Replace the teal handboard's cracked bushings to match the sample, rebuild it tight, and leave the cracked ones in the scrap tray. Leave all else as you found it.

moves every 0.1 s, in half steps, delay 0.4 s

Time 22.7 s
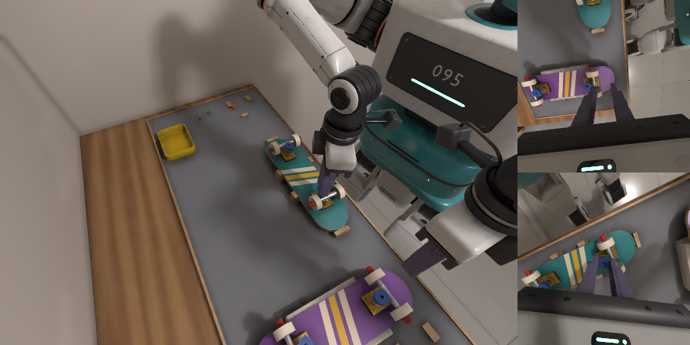C553 R539628336500600500492500400022e499531392 L564605283500600500589500545030e620554236

R500500500502388500500
R500500500500390500500
R500500500500390500500
R500500500500388500500e496514500
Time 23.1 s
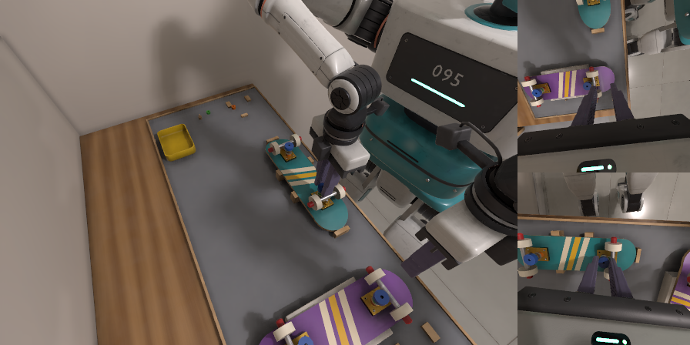C553 R539628336500600500554500416022e497535393 L564605284500600500589500545030e620554236

R500500500502388500500
R500500500502390500500
R500500500500390500500
R500500500500388500500e496514500
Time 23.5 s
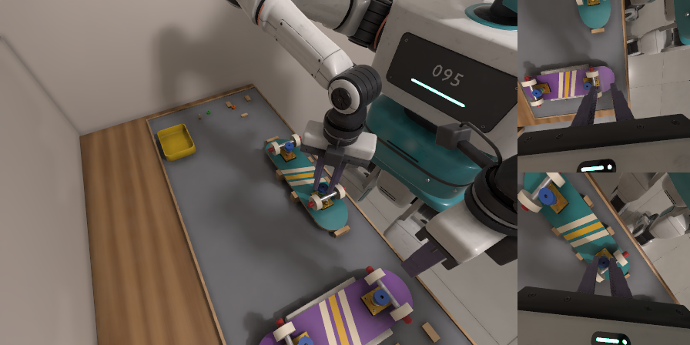C553 R539628336500600500599500485022e495539393 L564605283500600500589500545030e620554236

R500500500500388500500
R500500500500390500500
R500500500500390500500
R500500500500388500500e498510500
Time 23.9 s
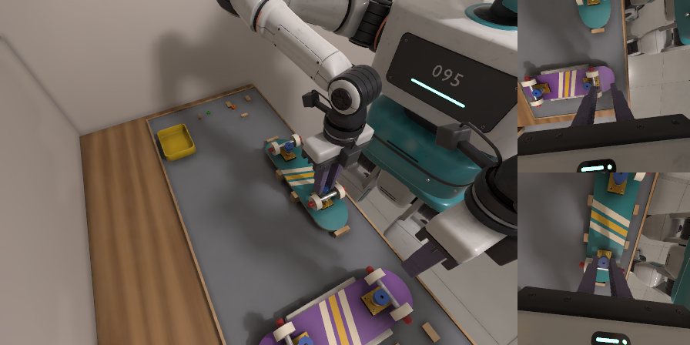C553 R539628336500600500576500565022e494543393 L564605283500600500589500545030e620554236

R500500500500388500500
R500500500500388500500
R500500500500392500500
R500500500500414500500
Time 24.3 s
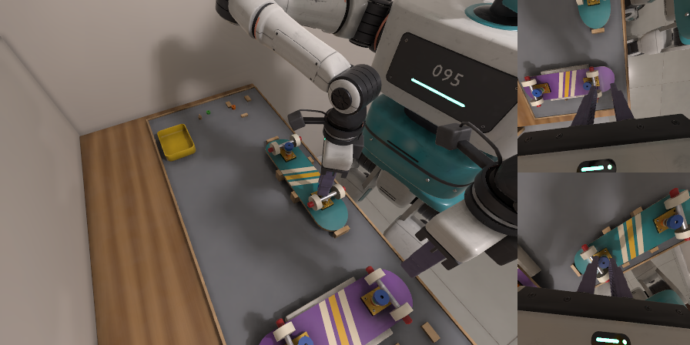C553 R539628336500600500501500600022e493547394 L564605283500600500589500545030e620554236

R500500500500438500500e500502500
R500500500500466500500
hold
hold
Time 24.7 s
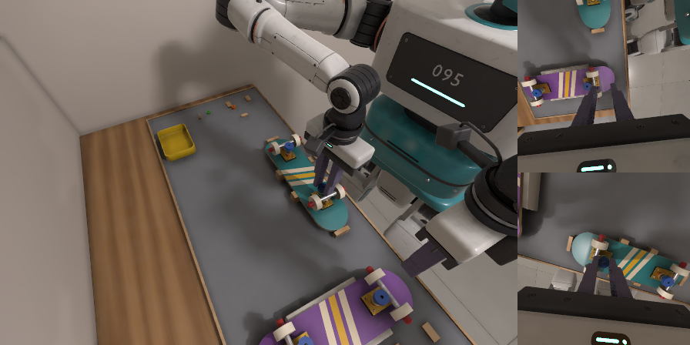C553 R539628336500600500428501569022e492550394 L564605283500600500589500545030e620554236

R500500500500500500515
R500500500500500500507
hold
hold
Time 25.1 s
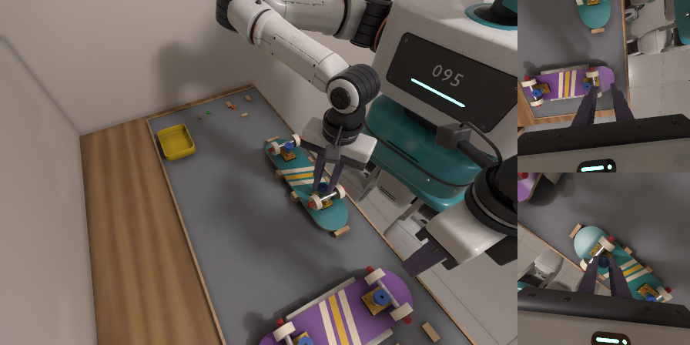C553 R539628336501600500415501552022e492550394 L564605283500600500589500545030e620554236

hold
hold
R502500500500508500500
R500494500500548500500
R500490500500590500500
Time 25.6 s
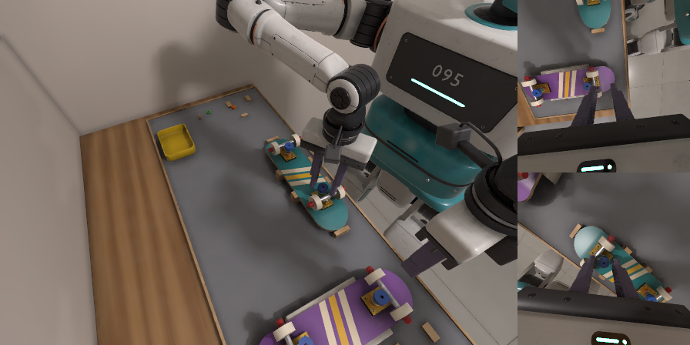C553 R539628336501600500414501552029e492550394 L564605283500600500589500545030e620554236

R500488500500608500500e506476500
R500490500500610500500e506474500
R500494500500610500500e506480498
R500500500500610500500
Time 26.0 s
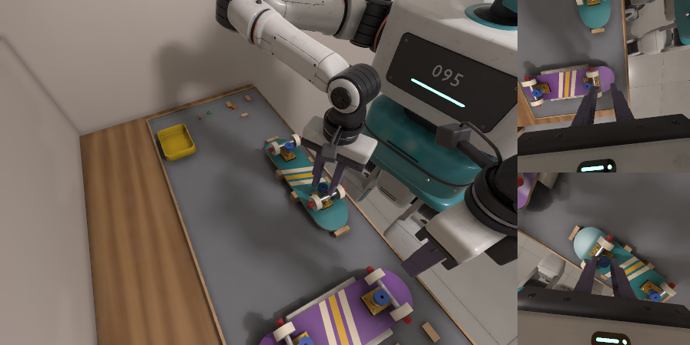C553 R539627336500600500431501572029e492548394 L564605283500600500589500545030e620554236

R500500500500612500500
R500500500498612500500e506480502
R500500500498610500500
R500500500500610500500
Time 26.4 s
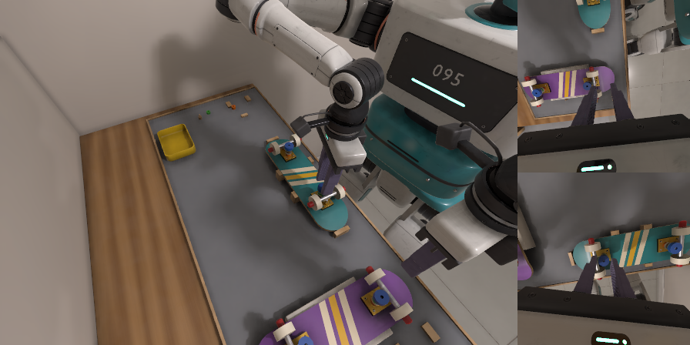C553 R539625336500600500508500600029e493544394 L564605284500600500589500545030e620554236

R500500500500612500500e508480499
R500500500498612500500
R500500500498610500500
R500500500500610500500e508476499
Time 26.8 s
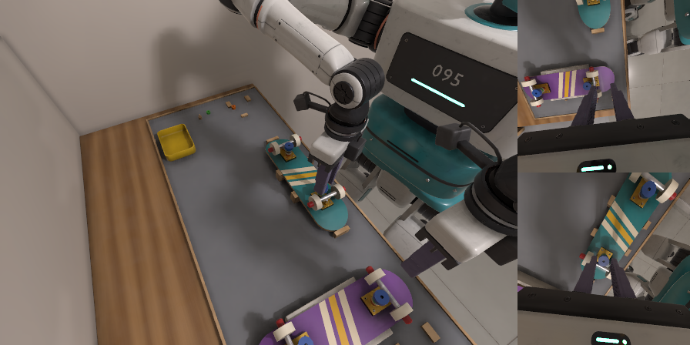C553 R539625336500600500580500560029e495540394 L564605284500600500589500545030e620554236

R500502500500612500500
R500506500500612500500
R500512500500610500500e510480495
R500512500500610500500e512476495
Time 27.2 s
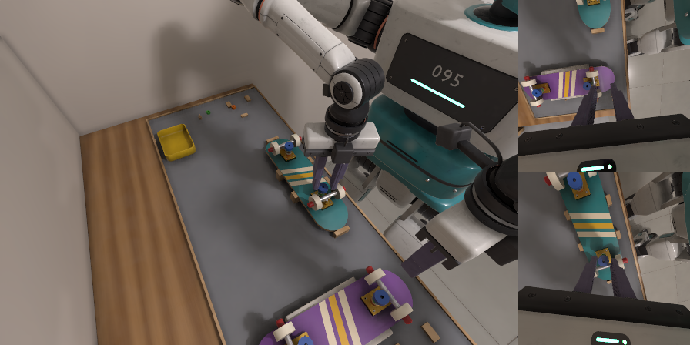C553 R539625336500600500598500478029e497535393 L564605284500600500589500545030e620554236

R500506500498612500500e514476497
R500502500498604500471
R500500500500562500500
R500500500500520500500
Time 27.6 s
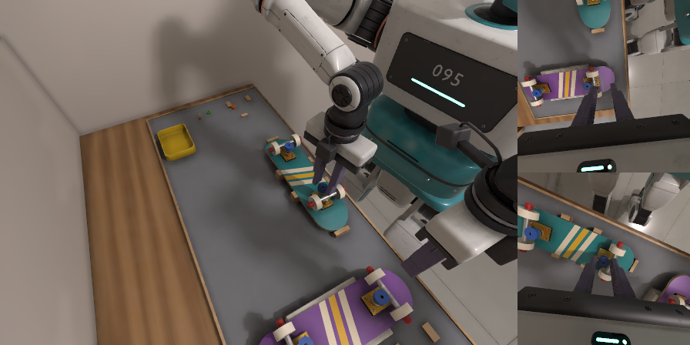C553 R539627336500600501548501412029e499531392 L564605284500600500589500545030e620554236

hold
hold
hold
R500500500500496500500
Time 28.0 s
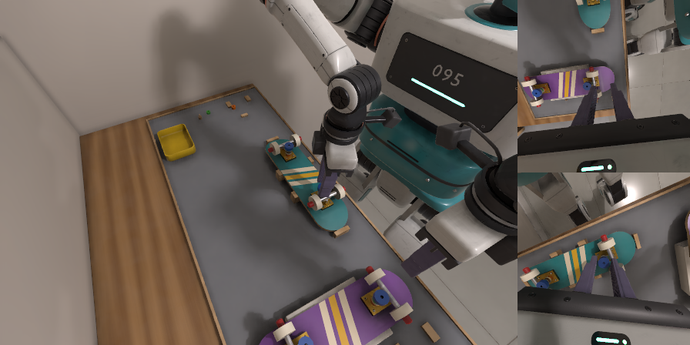C553 R539628336500600500490500401029e501528392 L564605284500600500589500545030e620554236

R500500500500476500500
R500500500500452500500
R500500500502422500500
R500500500502400500500
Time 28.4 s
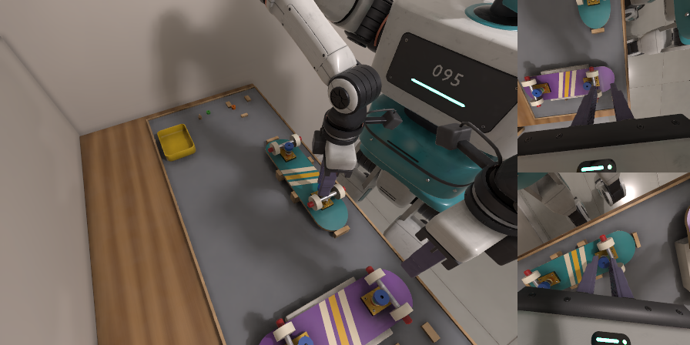C553 R539628336500600500490500401024e501528392 L564605283500600500589500545030e620554236

R500500500500392500500e490520501
R500500500500390500500
R500500500502388500500
R500500500502388502500
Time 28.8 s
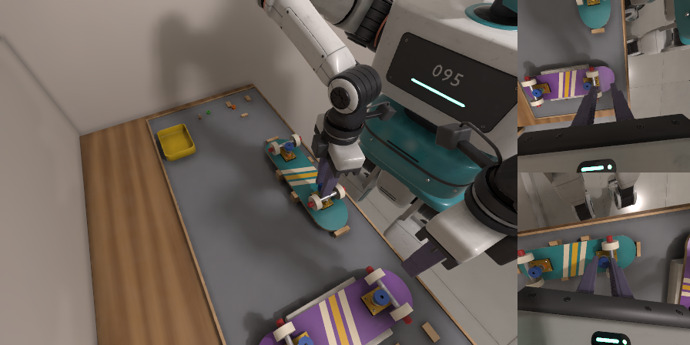C553 R539628336500600500535500406024e498532393 L564605284500600500589500545030e620554236

R500500500500390502500e494516500
R500500500500390500500
R500500500500388500500
R500500500500388500500
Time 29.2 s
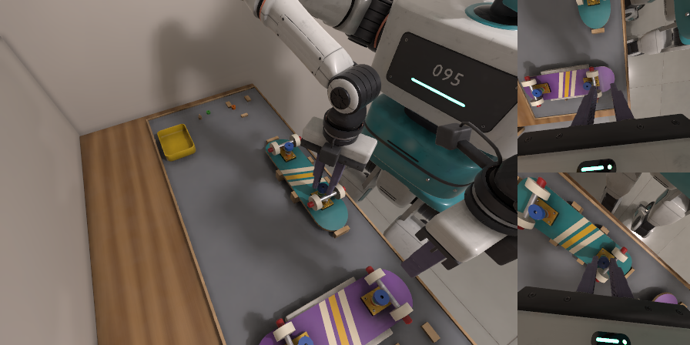C553 R539628336500600500594500465024e496537393 L564605284500600500589500545030e620554236

R500500500500388500500e496512502
R500500500500390500500
R500500500500390502500
R500500500500388500500
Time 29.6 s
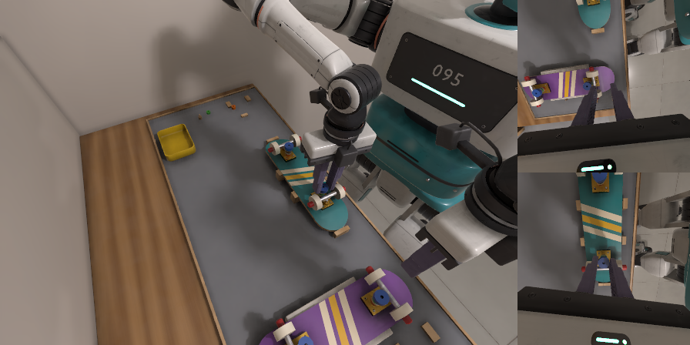C553 R539628336500600500588500547024e494541393 L564605283500600500589500545030e620554236

R500500500500388500500e496514502
R500500500500388500500
R500500500500388500500
R500500500500394500500e498510500
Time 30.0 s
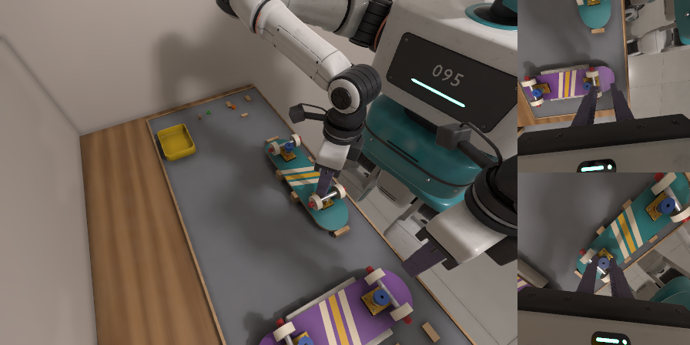C553 R539628336500600500522500598024e493545394 L564605283500600500589500545030e620554236

R500500500500414500500
R500500500500438500515
R500500500500466500505
hold
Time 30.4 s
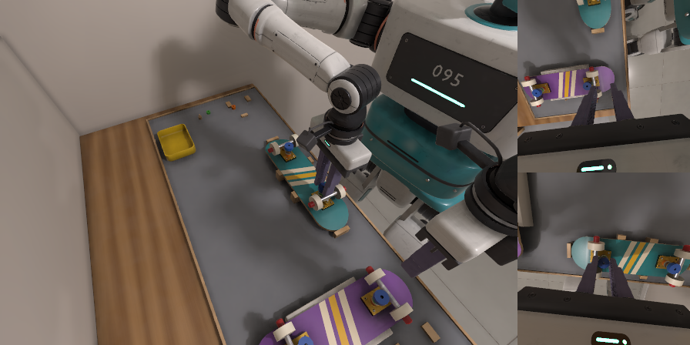C553 R539628336500600500441500581024e492548394 L564605283500600500589500545030e620554236

hold
hold
hold
R500500500500508500500
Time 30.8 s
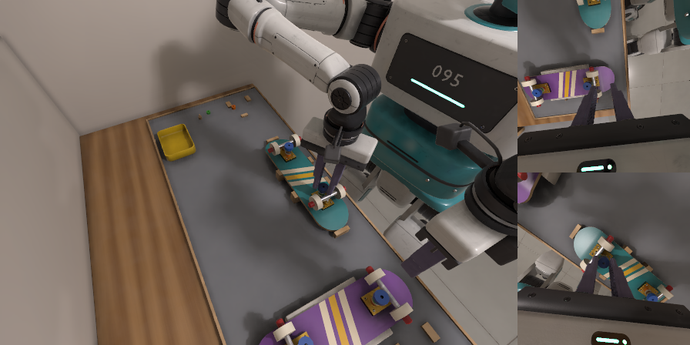C553 R539628336500600500414500552024e492549394 L564605283500600500589500545030e620554236

R500494500500546500500
R500490500500590500500e504480502
R500488500500608500500e506474502
R500490500500610500500e506478500
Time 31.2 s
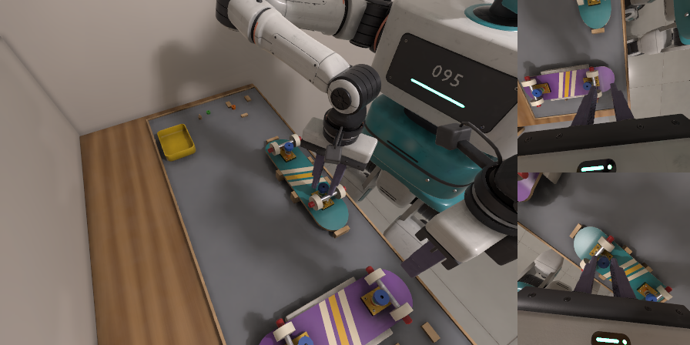C553 R539628336500600500415500553029e492549394 L564605283500600500589500545030e620554236

R500496500500610500500e506482498
R500500500498612500500
R500500500498612500500
R500498500500612500500e508480497
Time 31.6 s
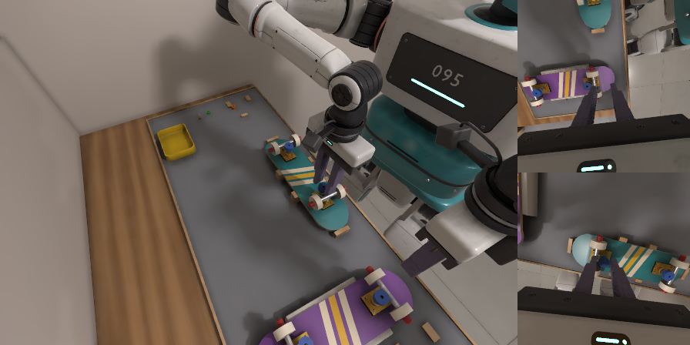C553 R539625336500600500466500594029e493544394 L564605284500600500589500545030e620554236

R500500500500610500500
R500500500500610500500
R500500502500612500500e508478501
R500500500498612500500
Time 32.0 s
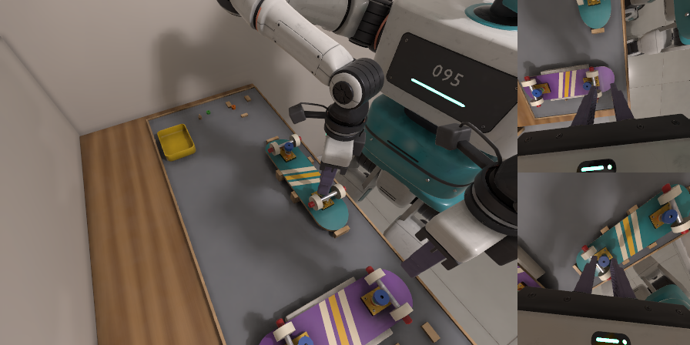C553 R539625336500600500549500587029e495540394 L564605284500600500589500545030e620554236

R500500500498610500500
R500500500500610500500e512474497
R500504500500610500500
R500508500500612500500
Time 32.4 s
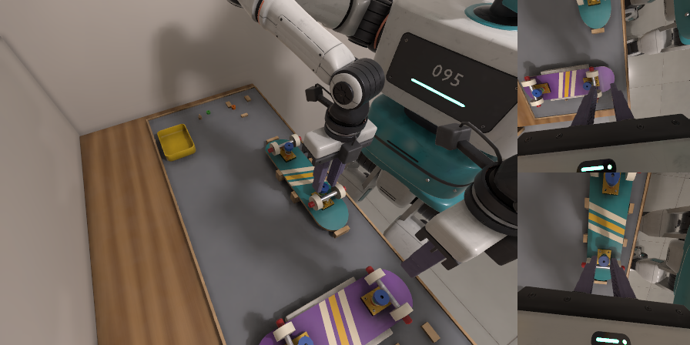C553 R539625336500600500598500520029e496536394 L564605283500600500589500545030e620554236

R500510500500612500500
R500510500500610500500e515476493
R500506500498610500500e518470495
R500502500500604500471
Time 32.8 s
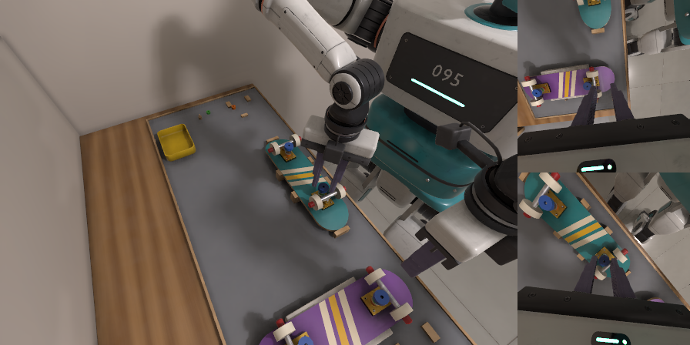C553 R539626336500600500580500440029e499531393 L564605283500600500589500545030e620554236

R500500500500564500500
hold
R500500502500502500500
R500500500
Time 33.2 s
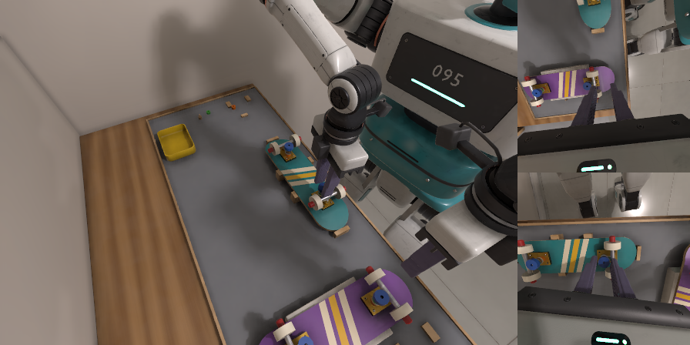C553 R539628336500600500508500400029e502526392 L564605283500600500589500545030e620554236

hold
hold
hold
R500500500500476500500
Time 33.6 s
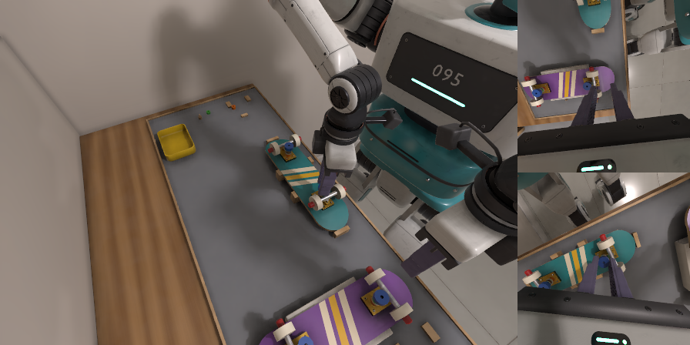C553 R539628336500600500489500401022e503525392 L564605283500600500589500545030e620554236

R500500500500448500500
R500500500500422500500
R500500500500400500500
R500500502500390500500
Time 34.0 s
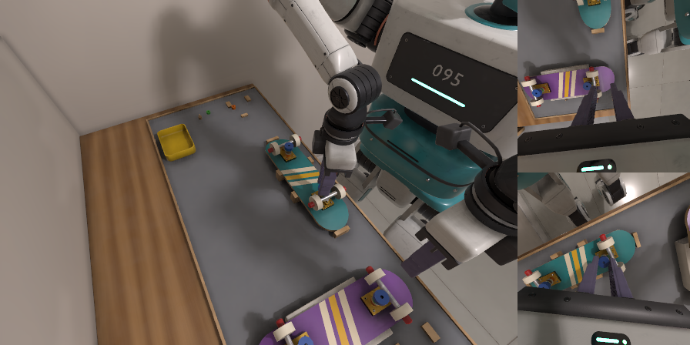C553 R539628336500600500497500400022e502526392 L564605283500600500589500545030e620554236

R500500502502390500500e490520501
R500500500502390500500
R500500500500388500500
R500500500500388500500
